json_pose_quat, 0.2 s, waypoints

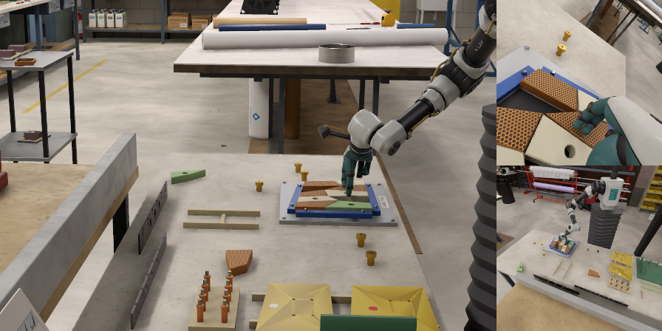R 169 -559 832, 6 -5 -100, -54 -84 1, 55, tips 15 12 125, 24 81 125, 6 82 125, -10 40 66, -22 39 59. Base. Camera 1420 1152 1473, -46 -84 -27, -88 48 1
{"arm": {"position": [0.169, -0.559, 0.832], "rotation": [0.014, 0.959, -0.280, 0.036], "gripper": 0.055, "thumb": [0.015, 0.012, 0.125], "index": [0.024, 0.081, 0.125], "middle": [0.006, 0.082, 0.125], "ring": [-0.010, 0.040, 0.066], "little": [-0.022, 0.039, 0.059]}, "base": [0.000, 0.000, 0.000]}

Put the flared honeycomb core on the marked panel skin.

{"arm": {"position": [0.182, -0.552, 0.840], "rotation": [0.013, 0.965, -0.259, 0.037], "thumb": [0.015, 0.011, 0.125], "little": [-0.021, 0.039, 0.059]}}
